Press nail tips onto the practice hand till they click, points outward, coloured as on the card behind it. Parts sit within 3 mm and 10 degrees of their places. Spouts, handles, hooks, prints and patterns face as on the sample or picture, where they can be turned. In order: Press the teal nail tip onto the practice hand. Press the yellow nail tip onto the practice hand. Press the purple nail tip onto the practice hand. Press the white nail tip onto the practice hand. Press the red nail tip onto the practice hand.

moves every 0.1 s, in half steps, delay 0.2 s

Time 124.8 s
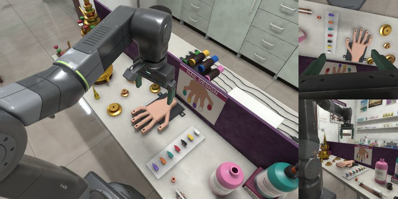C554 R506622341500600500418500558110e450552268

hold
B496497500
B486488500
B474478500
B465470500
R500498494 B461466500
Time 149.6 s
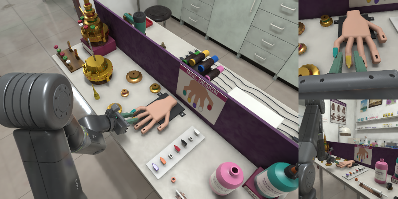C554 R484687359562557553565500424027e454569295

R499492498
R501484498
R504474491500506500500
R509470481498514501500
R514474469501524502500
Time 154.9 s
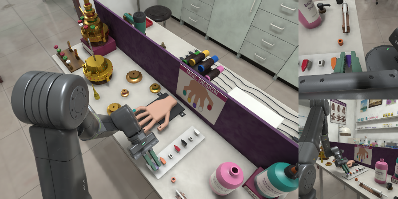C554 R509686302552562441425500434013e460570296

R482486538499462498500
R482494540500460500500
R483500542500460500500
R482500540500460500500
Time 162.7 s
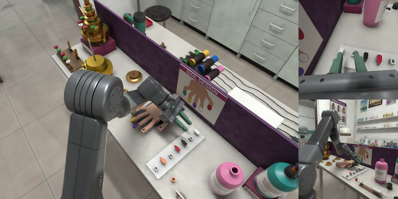C554 R544682342567559454443500418027e476585310

R534510495499522498500
R517506495499512498500
hold
R501500498500502500500
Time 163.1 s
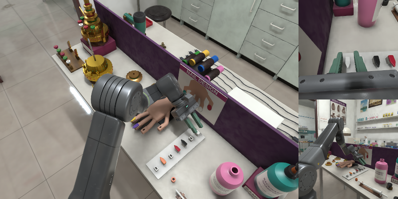C554 R554685341554558439425500433027e485594316

hold
hold
R498506499
R498516501
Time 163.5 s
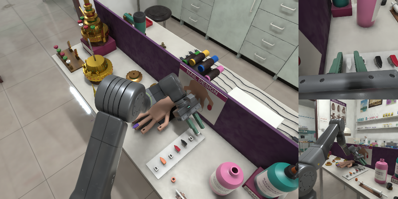C554 R555685341553558438424500435027e486596316

R500520500
R500518500
R499512498
R499508498
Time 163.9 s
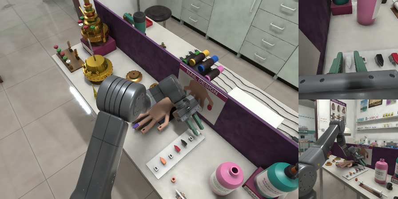C554 R555688341553557438424500435027e486597317

hold
hold
R499498498500500500474
hold
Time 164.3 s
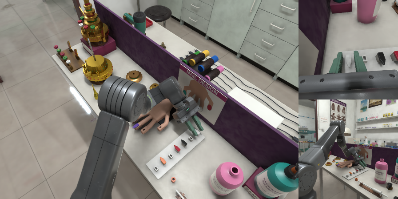C554 R555690341553557437424500435027e487598318

hold
hold
hold
hold
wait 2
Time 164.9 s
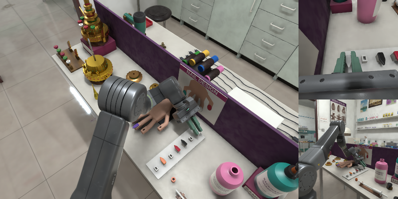C554 R555690341553557438424500435012e487598318

R499490498
R499478498500498500500
R491462498500494500500
R481454499500486500500
R469460501500476500500
R457472502500468500500
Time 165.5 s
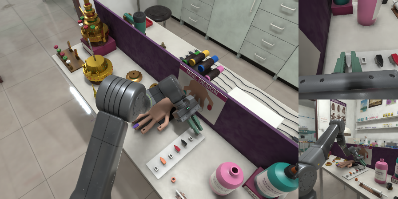C554 R555686341554557438425500434012e485595316

R451484502500462500500
R449492502502460499500
R449498502502460499500
R449500502500460500500
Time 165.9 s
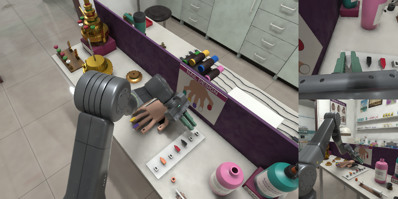C554 R546680341566557452441500419012e477585310

R449500502500462500500
R449500502500462500500
R449500502501460502500
R449498502501460502500
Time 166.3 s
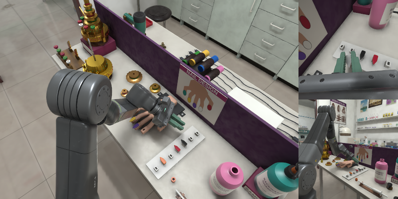C554 R535680342578557473467500405012e469577304

R449498502500460500500
R449500502500460500500
R449500502500460500500
R449498502501460502500
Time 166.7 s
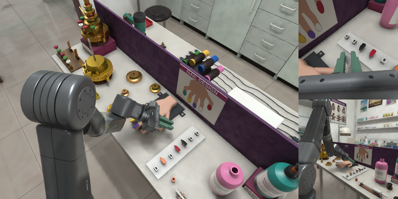C554 R524680343582557497496500400012e463571297

R449500504501460502500
R451502504500460500500
R449506502500460500500
R449510502500462500500
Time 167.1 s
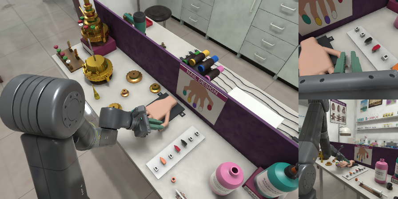C554 R513680344579557521526500403012e461566290

R449512504501462502500
R453512503501462502500
R463510500500470500500
R475506501500482500500
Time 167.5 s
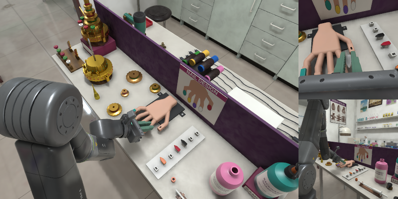C554 R502682345570557542552500415012e462564286

R490502503500492500500
R498500501
hold
hold
